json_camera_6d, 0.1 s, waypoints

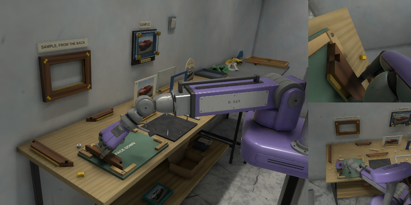R -175 188 948, -44 65 62, -58 32 -75, 11, tips 15 24 122, 15 68 123, 7 33 70, -8 29 64, -17 31 56. Base. Camera 578, 6 -93 -37
{"arm": {"position": [-0.175, 0.188, 0.948], "rotation": [0.686, 0.688, -0.237, -0.580, 0.320, -0.749], "gripper": 0.011, "thumb": [0.015, 0.024, 0.122], "index": [0.015, 0.068, 0.123], "middle": [0.007, 0.033, 0.070], "ring": [-0.008, 0.029, 0.064], "little": [-0.017, 0.031, 0.056]}, "base": [0.000, 0.000, 0.000]}

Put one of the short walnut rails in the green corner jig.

{"arm": {"position": [-0.176, 0.195, 0.949], "rotation": [0.710, 0.651, -0.270, -0.578, 0.319, -0.751], "gripper": 0.000, "thumb": [0.016, 0.036, 0.119], "index": [0.017, 0.056, 0.121], "middle": [0.007, 0.033, 0.070], "ring": [-0.008, 0.029, 0.062], "little": [-0.016, 0.031, 0.058]}, "base": [0.000, 0.000, 0.000]}
